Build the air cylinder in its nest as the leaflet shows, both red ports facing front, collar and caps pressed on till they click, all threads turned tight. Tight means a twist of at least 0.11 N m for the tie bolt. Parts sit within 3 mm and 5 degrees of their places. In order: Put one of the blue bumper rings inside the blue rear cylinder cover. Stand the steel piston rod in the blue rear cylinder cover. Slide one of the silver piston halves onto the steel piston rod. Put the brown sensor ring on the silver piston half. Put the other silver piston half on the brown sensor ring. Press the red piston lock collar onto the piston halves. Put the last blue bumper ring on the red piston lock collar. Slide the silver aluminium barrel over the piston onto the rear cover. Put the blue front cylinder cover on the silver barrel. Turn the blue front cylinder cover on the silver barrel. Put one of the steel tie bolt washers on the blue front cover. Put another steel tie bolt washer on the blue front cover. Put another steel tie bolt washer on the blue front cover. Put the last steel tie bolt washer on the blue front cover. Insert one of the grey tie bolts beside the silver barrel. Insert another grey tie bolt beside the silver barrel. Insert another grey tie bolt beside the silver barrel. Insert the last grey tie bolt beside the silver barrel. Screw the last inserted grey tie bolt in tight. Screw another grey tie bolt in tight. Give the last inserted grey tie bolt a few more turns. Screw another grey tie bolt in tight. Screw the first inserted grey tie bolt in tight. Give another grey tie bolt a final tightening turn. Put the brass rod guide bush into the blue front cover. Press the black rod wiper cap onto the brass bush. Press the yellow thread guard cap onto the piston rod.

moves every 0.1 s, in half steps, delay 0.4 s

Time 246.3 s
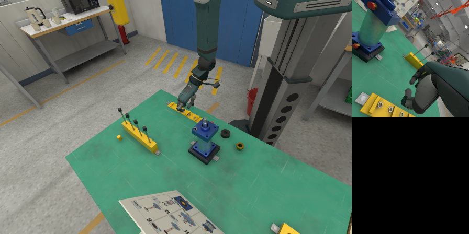C546 R499646397489599504419493442007t518531606i518563608m507543574e533507418

hold
hold
hold
R496524502500500500500
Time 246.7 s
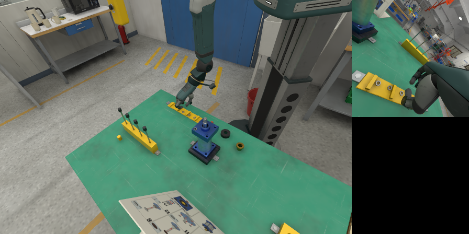C546 R497653409489599505414493450007t518531606i518563608m507543574e529514425

R494548504
R494554504
R494544502500500500500
R498524502
R500506502
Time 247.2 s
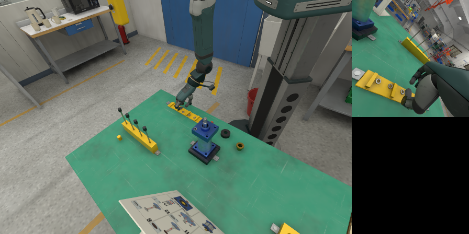C546 R497656409489599505414493450007t518531606i518563608m507543574e529516426

hold
hold
hold
hold
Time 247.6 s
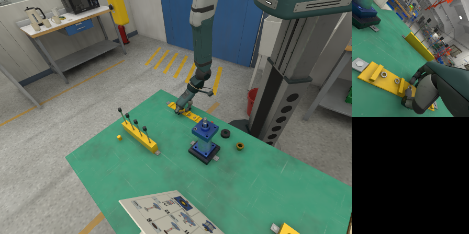C546 R496664410489599505413493450007t518531606i518563608m507543574e529525426

R500502500
Rt499499501
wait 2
R500500500t500504501i501495500
Rt500504500
Rt500504500i501494500
Ri500494500
Ri500497500
R500500502t500499499i500498498m500500499
R500502502t501502497i501497497m500500497
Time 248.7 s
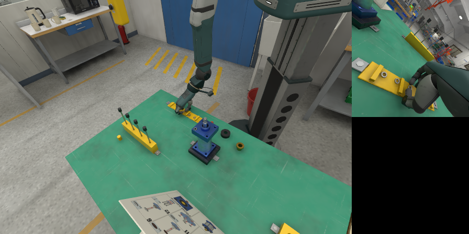C546 R496664410489599505413493450005t517533607i518561608m507543574e529525426

Rt501502498
Rt501504498i501496499m500500497
Rm500500497
Rm500500497
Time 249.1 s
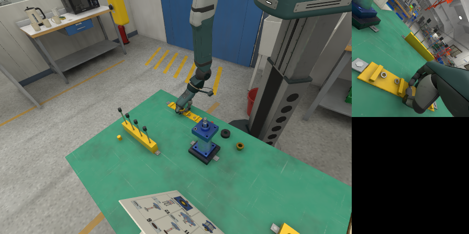C546 R496664410489599505413493450001t517534607i518557609m507543574e529525426

Rm500500497
hold
Rm500500497
hold
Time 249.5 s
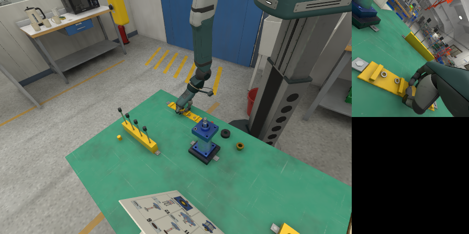C546 R496664410489599505413493450001t518534606i519557608m507544570e529525426

hold
R500498500m500501498
R500496500
R500494500
R500490502
R500486502
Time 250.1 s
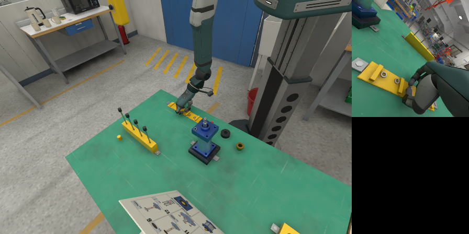C546 R496664410489599505413493451001t518534606i519557608m507544566e529525426

R500474498
R502460494
R508446484500496500500
R514436472500494500500
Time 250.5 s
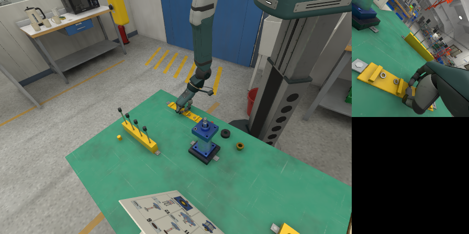C546 R496663410489599505413493450002t518534606i519557609m507545564e529524426

R518432460500490500500
R523430454500488500500
R525432450500486500500
R525436446500486500500
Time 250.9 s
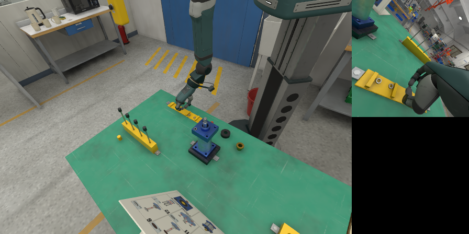C546 R496656409489599505414493450002t518534606i519557609m507545564e529516425

R527440440500486500500
R531444436500484498500
R533450432500484498500
R533452430500484500500
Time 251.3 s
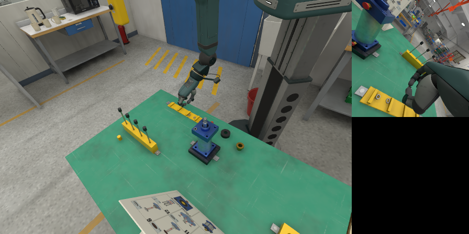C546 R501639399488599504419493442002t518534606i519557609m507545564e533501419

R533454430500482500500
R535456430500482500500
R535456428500484500500
R535456428500484498500
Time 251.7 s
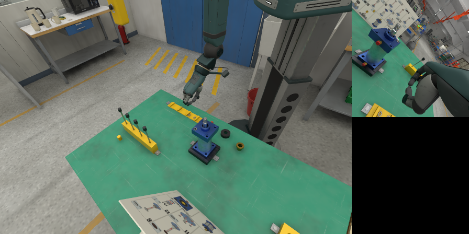C546 R507627386488599503426493433002t518534606i519557609m507545564e540489412

R535456428500484498500
R535456428498484500500
R537464426498484500500
R537482428500484500500
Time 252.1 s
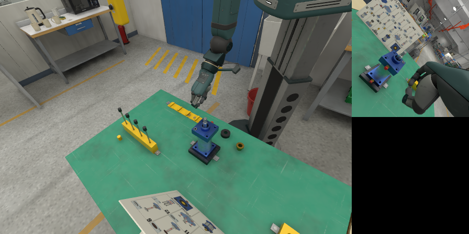C546 R514617371487599501435493424002t518534606i519557609m507545564e549480407

R527516446500488500500
R516544466
R508548484
R504536494
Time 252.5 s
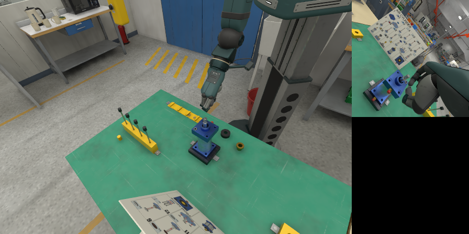C546 R522608356487599499445493417002t518534606i519557609m507545564e558474402

R504518500500500500500
R502506500
hold
hold
